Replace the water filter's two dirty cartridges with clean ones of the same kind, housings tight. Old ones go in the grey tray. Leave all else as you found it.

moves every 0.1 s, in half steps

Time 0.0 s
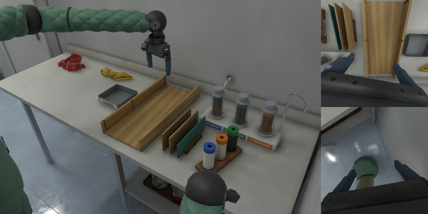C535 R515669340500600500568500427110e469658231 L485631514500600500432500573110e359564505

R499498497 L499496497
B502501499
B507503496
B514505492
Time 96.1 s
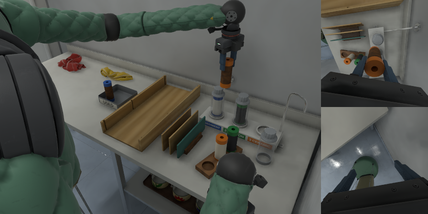C535 R533669353500600500559500419110e474658250 L553620494501600500583499556044e430581521

L402500553499508502500
L401498552499508502500
L403498551500506500500
L404498549500506500500
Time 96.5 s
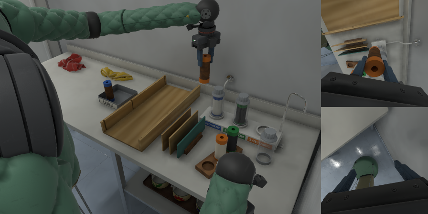C535 R533669353500600500559500419110e474658250 L533620506501600500585499552044e409580529

L403498548500508500500
L404496549500508500500
L403496551499506502500
L404498549499506502500
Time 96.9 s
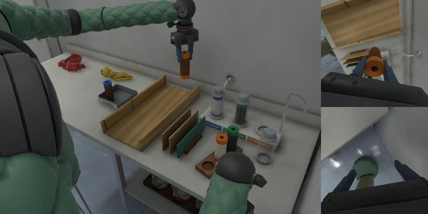C535 R533669353500600500559500419110e474658250 L512621517500600500588500547044e387577534

L405496547500508500500
L405496547500508500500
L404496549500506500500
L405496547500506500500
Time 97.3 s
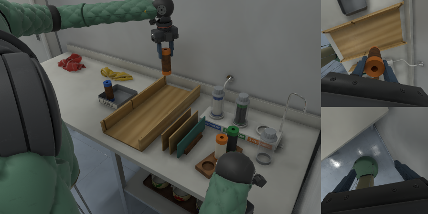C535 R533669353500600500559500419110e474658250 L491621529501600500591499542044e365572535

L405496547500508500500
L408496547502508501500
L408496547501506503500e419462491
L404496549499506502500
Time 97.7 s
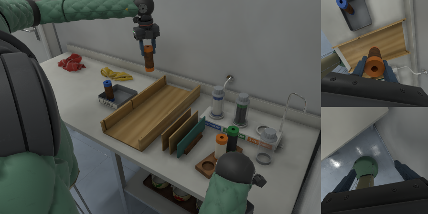C535 R533669353500600500559500419110e474658250 L470621540500600500593500537044e344564534

L408494547500506500500
L405498547500508500500
L406502546500508500500
L408512547502506501500
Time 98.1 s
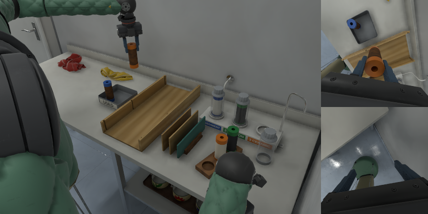C535 R533669353500600500559500419110e474658250 L450622551500600499595500532044e326555529

L420534541502506501500
L430558535500508500500
L452574522500508500500
L471580512502506501500
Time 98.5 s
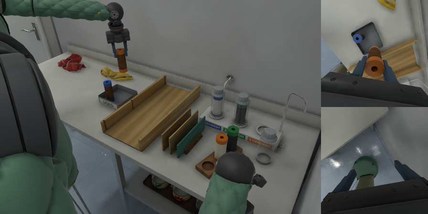C535 R533669353500600500559500419110e474658250 L435634560500600500596500527044e316551525

L488564505500506500500
L496538500500506500500
L497516496
hold
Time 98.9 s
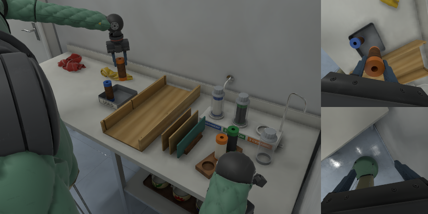C535 R533669353500600500559500419110e474658250 L433645561500600500597500523044e317553526

hold
hold
hold
hold
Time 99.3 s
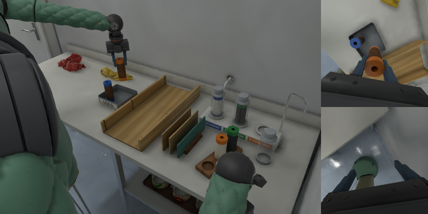C535 R533669353500600500559500419110e474658250 L433645561500600500597500523044e317553525

L502496496
L503496495
hold
hold
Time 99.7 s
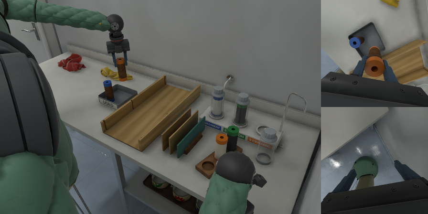C535 R533669353500600500559500419110e474658250 L434645560500600500597500523044e317554526

hold
L500510496
L500530496
L501556498
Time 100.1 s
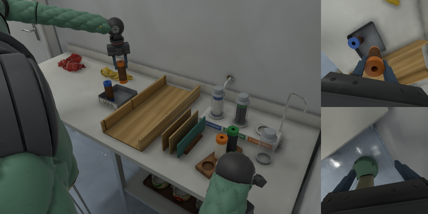C535 R533669353500600500559500419110e474658250 L434650560500600500597500523044e318555526

L501576498
L499588497e526532507
L499588497
L502570496
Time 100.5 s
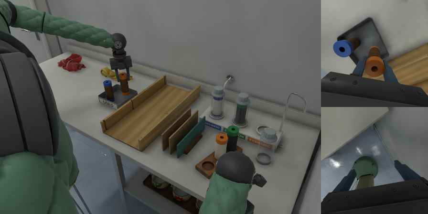C535 R533669353500600500559500419110e474658250 L434670560500600499597500523044e323562527

L498550495
L497532496
L499520497
L501506498
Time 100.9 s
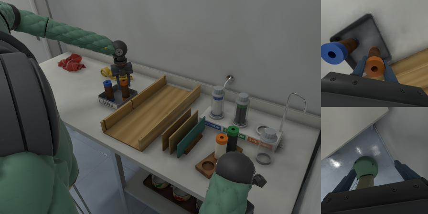C535 R533669353500600500559500419110e474658250 L434677560500600500597500523044e325566527

L499500497
hold
L499500497500502500500
hold
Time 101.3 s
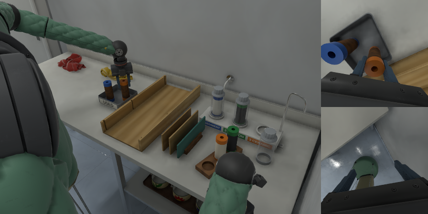C535 R533669353500600500559500419110e474658250 L434677560500600500597500522044e325566527

hold
L499500497500500500522
hold
hold
hold
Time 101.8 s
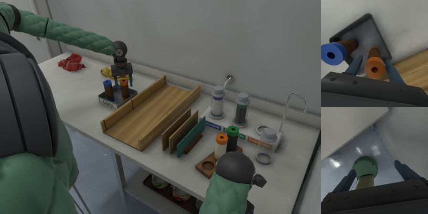C535 R533669353500600500559500419110e474658250 L434678560500600500597500522066e325566527

hold
hold
L500492496
L499478497
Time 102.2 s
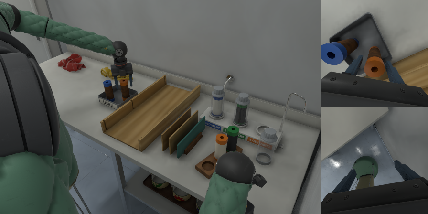C535 R533669353500600500559500419110e474658250 L434677560500600500597500522066e325566527

L499462497
L499446497
L503438495
L515446481500502500500
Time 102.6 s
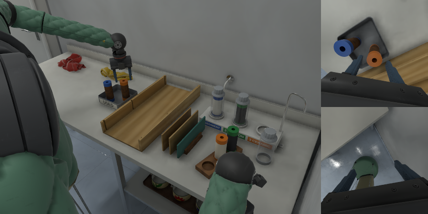C535 R533669353500600500559500419110e474658250 L434666560500600500598500522066e323562527

L534458461500504500500
L553472442500504500500
L568480425500504500500
L574488419500504500500
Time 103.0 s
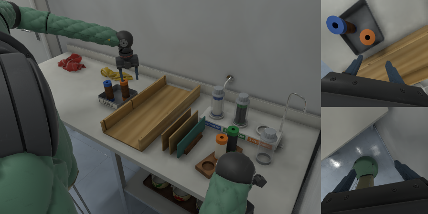C535 R533669353500600500559500419110e474658250 L447661546500600500598500519066e327564528

L574492419500506500500e556536514
L576494415500506500500e563538513
L572494418500504500500e567542510
L573496416500504500500e572546508
